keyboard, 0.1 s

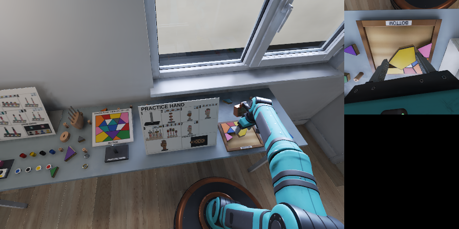R 424 823 471, 0 100 0, -93 0 -36, 74. Camera 898, 1 82 58, 100 -1 0

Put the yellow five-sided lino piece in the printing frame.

> a9 f4 s11 e2 x3
